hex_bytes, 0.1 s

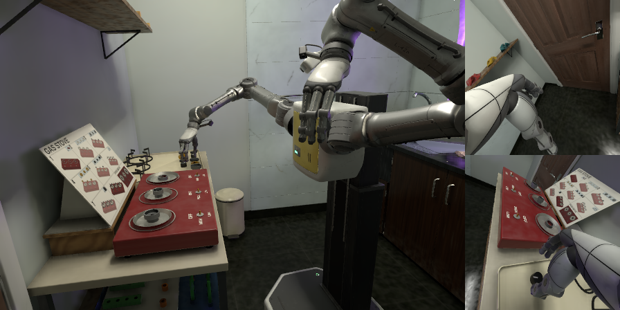R -236 420 1420, 0 100 0, -49 0 -87, 67, tips 12 9 134, 26 92 136, 7 92 136, -11 43 71. L 171 127 591, 0 100 0, 53 0 85, 104, tips 9 10 133, 25 -112 135, 6 -113 135, -11 -113 131. Base. Camera 535, -1 28 96, 100 4 0

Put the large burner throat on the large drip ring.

79470D8578008008005AE8008008008008008008008008008008008008048037FE800800800000800800800800800800800800800800800800800800800
